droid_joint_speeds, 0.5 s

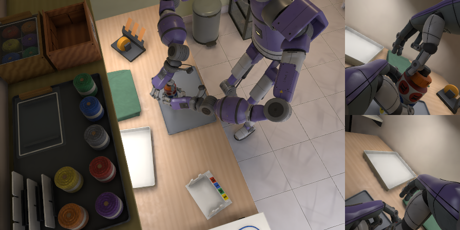R joints 107 21 -96 95 -131 71 -102, 564 11 164, 0 1 -100, 100 8 0, 64, tips 20 4 124, 24 83 125, 6 83 125, -10 41 66. L joints 73 42 -83 93 49 -2 84, 520 -12 100, -6 -90 -42, -100 6 0, 53, tips 16 -12 124, 24 -80 125, 6 -80 126, -10 -42 56. Torso joints 462. Base. Camera 801 662 1265, -17 -43 -89, -87 49 -7

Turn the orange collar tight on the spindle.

[0.00, 0.27, -0.01, 0.22, -0.02, -0.04, -0.03, 0.42, -0.008, 0.006, 0.001, 0.000, 0.000, 0.000, 0.000, 0.000, 0.000, 0.000, 0.000, 0.000, 0.01, 0.00, -0.01, 0.00, 0.00, 0.01, 0.00, 0.60, 0.000, 0.000, 0.000, 0.000, 0.000, 0.000, 0.000, 0.000, 0.000, 0.000, 0.000, 0.000, 0.000, 0.000, 0.000, 0.000]
